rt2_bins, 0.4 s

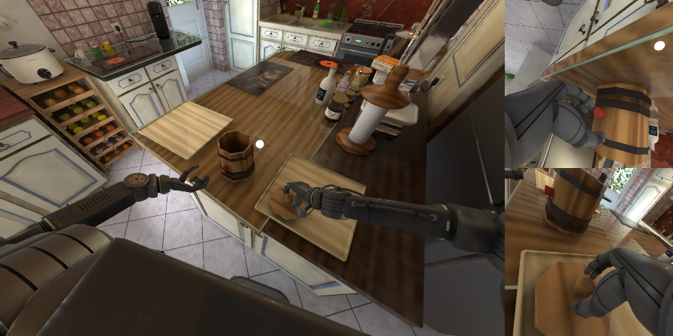R 446 -16 48, -4 23 -97, 82 56 10, 46, tips 13 11 104, 19 69 106, 5 69 105, -8 34 56, -18 33 50. L 425 323 97, 92 -38 10, 21 68 70, 40, tips 12 -13 105, 20 -65 105, 5 -65 106, -8 -34 55, -18 -33 50. Base. Head 18 52. Camera 124 24 612, 58 19 -79, 31 -95 0

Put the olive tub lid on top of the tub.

0 128 128 128 128 128 128 160 128 132 128 128 122 128 128 123 128 128 128 128 128 128 128 128 128 128 128 128 128 129 128 128 128 128 128 128 128 128 128 128 128 128 128 128 128 128 128 128 128 128
